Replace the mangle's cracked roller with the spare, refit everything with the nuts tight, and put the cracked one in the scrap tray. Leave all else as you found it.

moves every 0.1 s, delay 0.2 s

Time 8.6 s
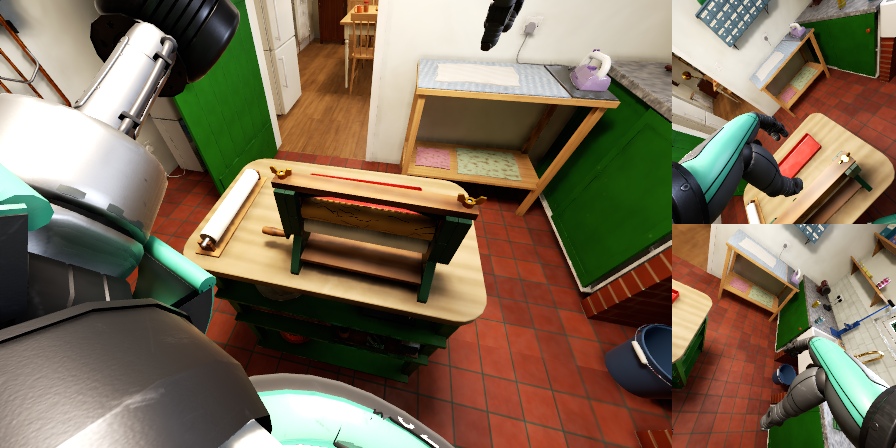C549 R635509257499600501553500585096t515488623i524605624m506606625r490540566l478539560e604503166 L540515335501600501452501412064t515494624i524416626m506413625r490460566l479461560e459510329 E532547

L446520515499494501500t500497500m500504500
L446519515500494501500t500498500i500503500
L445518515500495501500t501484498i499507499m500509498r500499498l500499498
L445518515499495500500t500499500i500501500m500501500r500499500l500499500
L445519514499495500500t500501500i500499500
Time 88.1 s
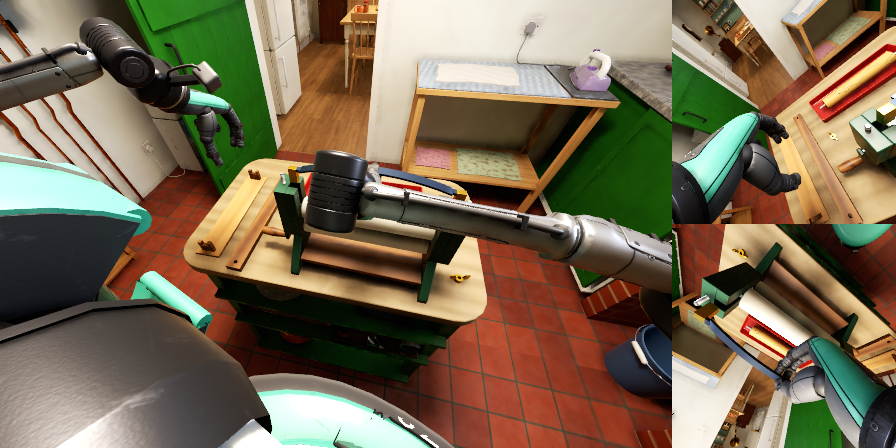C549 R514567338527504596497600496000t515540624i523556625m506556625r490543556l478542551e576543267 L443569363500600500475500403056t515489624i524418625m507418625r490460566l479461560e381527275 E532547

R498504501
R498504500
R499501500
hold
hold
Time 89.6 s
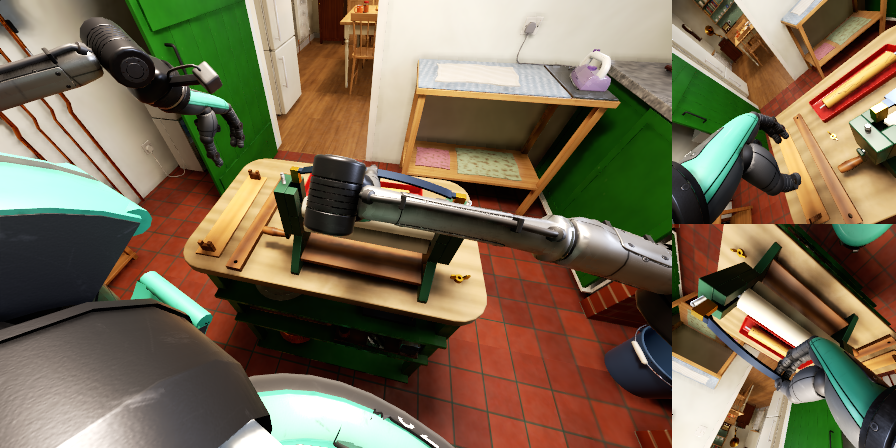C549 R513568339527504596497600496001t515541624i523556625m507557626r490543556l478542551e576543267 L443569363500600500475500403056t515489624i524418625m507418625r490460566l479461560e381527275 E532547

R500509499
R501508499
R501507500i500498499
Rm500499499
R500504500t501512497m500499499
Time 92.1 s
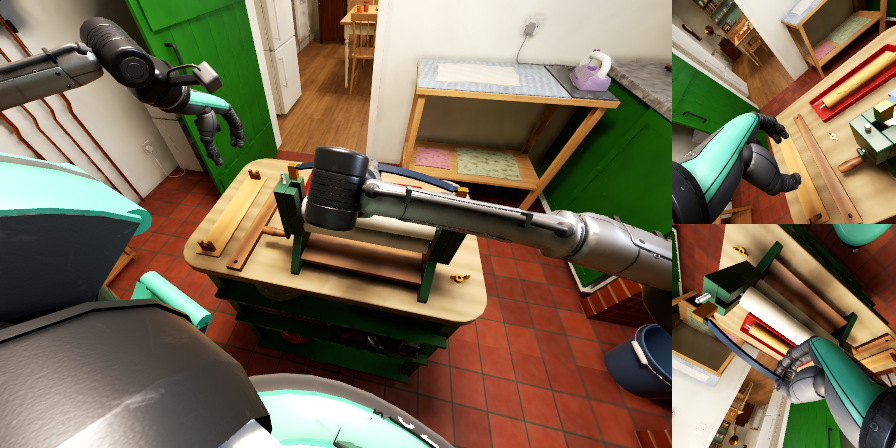C549 R513565338526504597497600497000t515539624i524554625m506555625r490543556l478542551e576542267 L443569363500600500475500403056t515489624i524418625m507418625r490460566l479461560e381527275 E532547

R500505499502500501500
R500506499503500501500
R500505499
R500504499502499500500
hold
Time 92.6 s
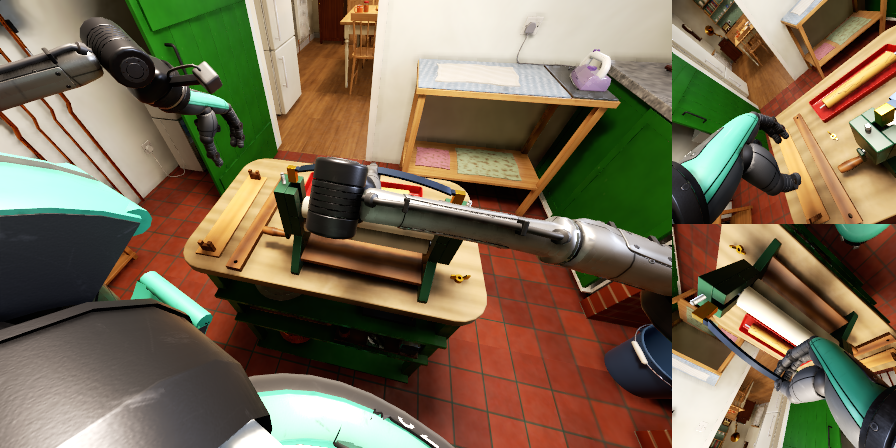C549 R513567338526502597496600499000t515539624i524554625m506555624r490543556l478542551e577544267 L443569363500600500475500403056t515489624i524418625m507418625r490460566l479461560e381527275 E532547

Rt501506498i498494498m500495498
R500499500
hold
hold
hold
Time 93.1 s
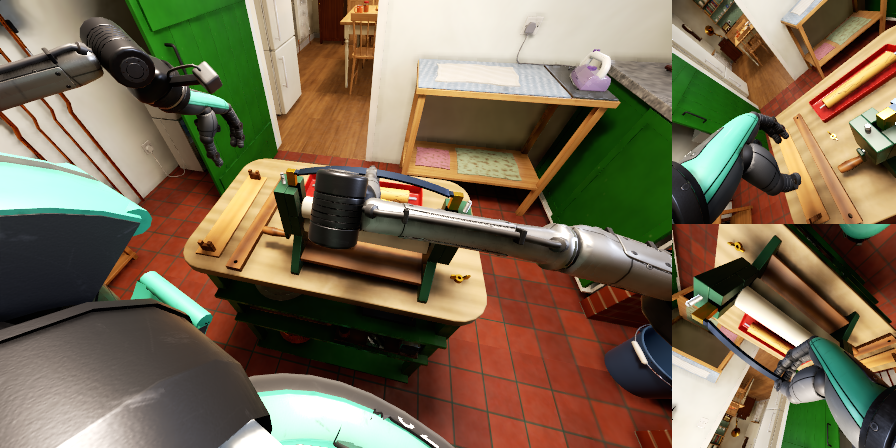C549 R513569338525500597496600501000t515539624i523554625m506555624r490543556l478542551e577544267 L443569363500600500475500403056t515489624i524418625m507418625r490460566l479461560e381527275 E532547

R500499500501501499500
R500499500502501499500
R499499500503501499500
R499500499503501499500
R500500499502502499500
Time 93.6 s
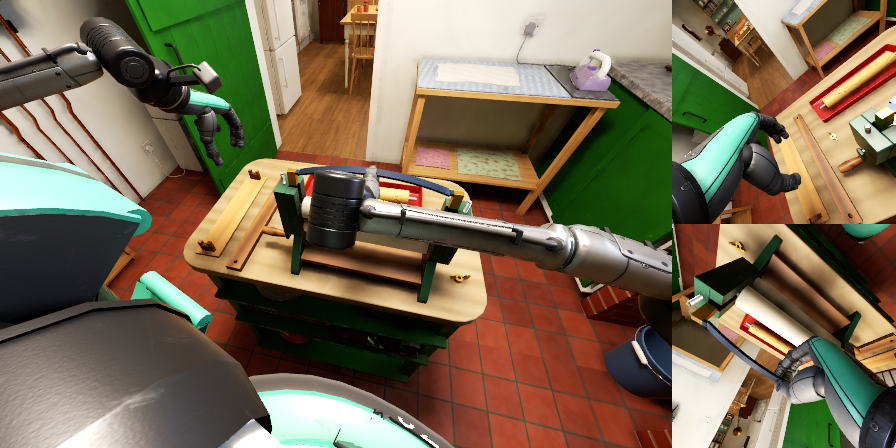C549 R513569338526499597497600502000t515539624i523554625m507554625r490543556l478542551e577544267 L443569363500600500475500403056t515489624i524418625m507418625r490460566l479461560e381527275 E532547

R500500499502501499500
hold
R500499500
hold
hold
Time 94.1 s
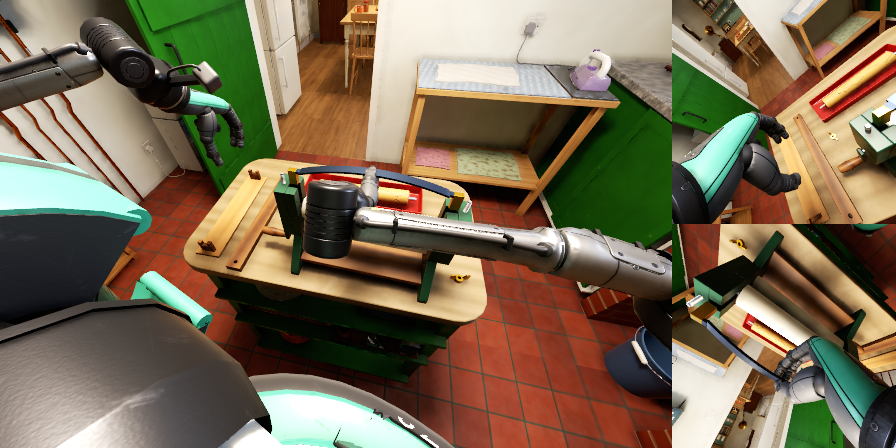C549 R513569338527495596499600506000t515539624i523553625m507554625r490543556l478542551e576544267 L443569363500600500475500403056t515489624i524418625m507418625r490460566l479461560e381527275 E532547

hold
hold
hold
R501503499e500506499
R501507499e500512497
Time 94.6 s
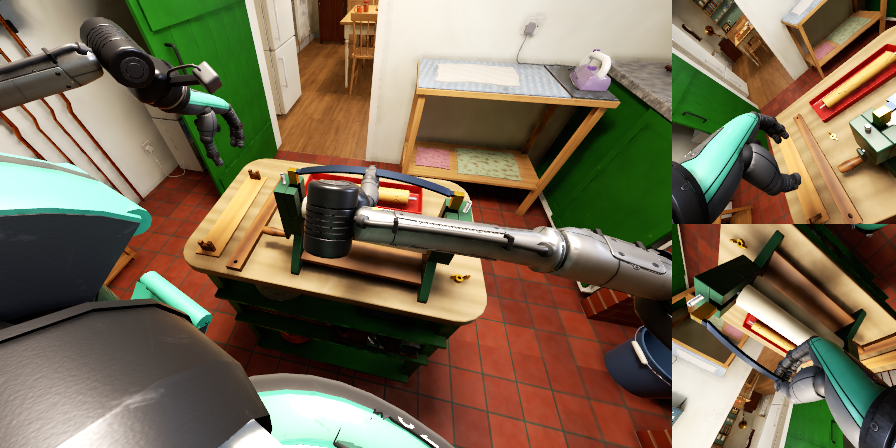C549 R513569338527495596499600506000t515539624i523553625m507554625r490543556l478542551e576544267 L443569363500600500475500403056t515489624i524418625m507418625r490460566l479461560e381527275 E532547

R501510499500500501500e501515496
R500508500e499513497
R500506500
hold
R500500499
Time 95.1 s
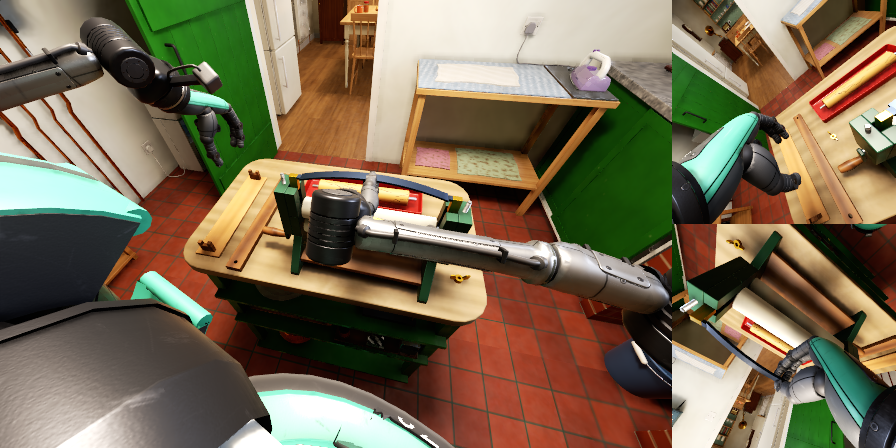C549 R513572338527495596498600506000t515539624i523553625m507554624r490543556l478542551e576549266 L443569363500600500475500403056t515489624i524418625m507418625r490460566l479461560e381527275 E532547

hold
hold
hold
R500506500 L500503501500504500500
R500513500 L500508503500509500500
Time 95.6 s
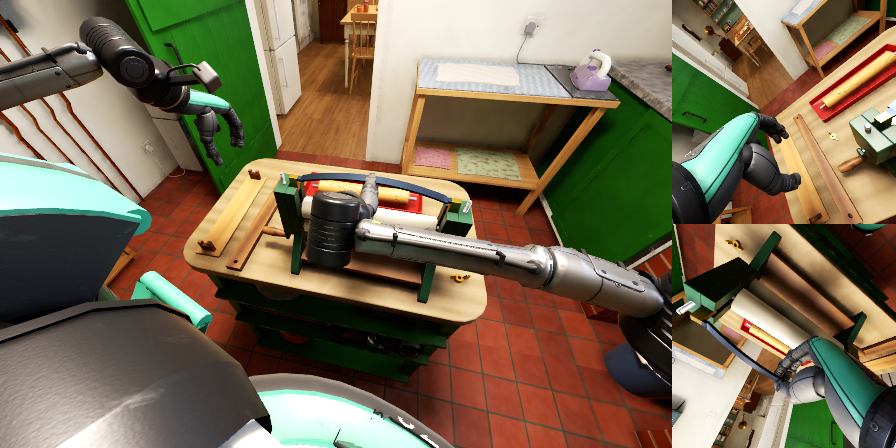C549 R513573338527495596498600506000t515539624i523553625m507554624r490543556l478542551e576550266 L443569363500600500475500403056t515489624i524418625m507418625r490460566l479461560e381527275 E532547

R500520500 L500515506500516500500
R500521500 L501520508501521500500
R500520500 L501525510501525500500
R501515501t501505499i500497499m500497499 L501526511500527500500
R500508501t500502500i500499500m500499500 L501527511500528500500
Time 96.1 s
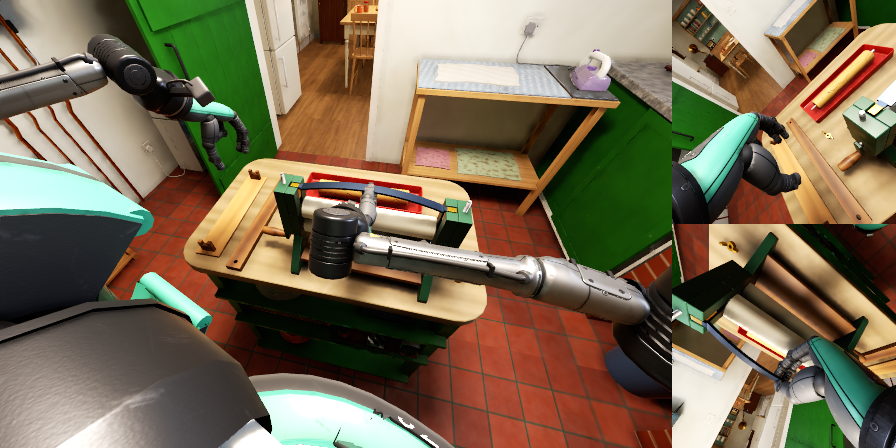C549 R513580338527495596498600506000t515538624i523553625m506554624r490543556l478542551e575553265 L443575365499600500456500410056t515489624i524418625m507418625r490460566l479461560e381527276 E532547

Rt500499500i500501500m500501500 L501527510500529499500
Ri500502500m500502500 L501526510501529499500
Rt500498500i500502500m500502500 L501526511501528500500
Rt500498500i500503500m500503500 L501526511501528500500
R500500499t500495500i500505500m500505500r500499501l500499501 L501527511500529500500
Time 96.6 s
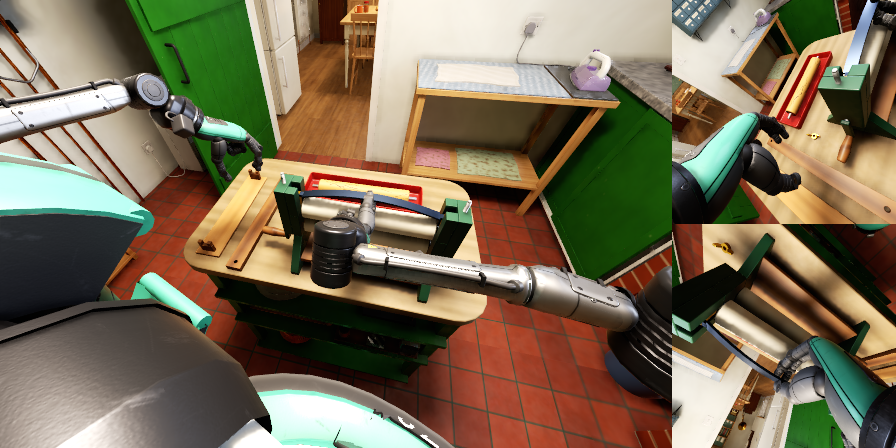C549 R513584338527495596498600506002t515537625i523554625m507555625r490543556l478542551e575554265 L443587370500600499423500437056t515489624i524418625m507418625r490460566l479461560e384530285 E532547

R499499495498500500500i500505500r500498504 L501526510500529500500
R498497490495500500500i500504501m500504501r500499503l500499504 L501527510501528500500
R497496487493499500500r500499507l501497505 L501527510501528500500
R497495483492499500500i501502501r500499505l501499506 L501530510501528501500
R502495475493499500500r500499505 L501535509500524501500
